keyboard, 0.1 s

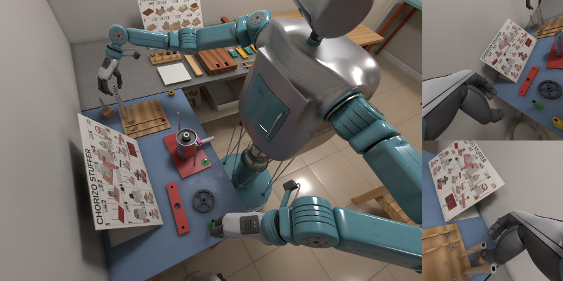R -361 638 666, 0 100 0, -57 0 -82, 34, tips 15 22 124, 24 71 125, 6 71 125. L 107 539 87, 0 100 0, 100 0 -1, 35, tips 15 -22 124, 21 -72 125, 4 -72 125. Base. Camera 840, 8 83 55, 99 -10 0

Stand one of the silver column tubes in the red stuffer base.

R> f12 L> x1
